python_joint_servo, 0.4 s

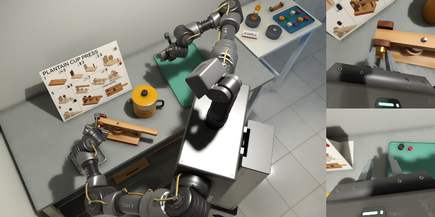R joints 97 93 -123 130 -51 -55 -35, 374 -581 204, 50 -43 -75, -58 -81 8, 43. L joints 49 5 -63 72 -49 -30 -151, 563 -107 92, 25 -59 -77, -96 -7 -26, 26. Torso joints 889. Base. Camera 119 506 1435, 10 -52 -85, -96 -27 5
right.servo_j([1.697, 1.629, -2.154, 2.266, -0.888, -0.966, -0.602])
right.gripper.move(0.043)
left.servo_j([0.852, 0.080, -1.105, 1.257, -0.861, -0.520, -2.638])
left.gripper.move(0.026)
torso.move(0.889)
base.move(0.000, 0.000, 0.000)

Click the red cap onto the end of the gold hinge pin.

right.servo_j([1.386, 1.775, -2.190, 2.102, -0.091, -0.938, -1.103])
left.servo_j([0.854, 0.079, -1.103, 1.256, -0.864, -0.519, -2.636])
left.gripper.move(0.000)
torso.move(0.887)
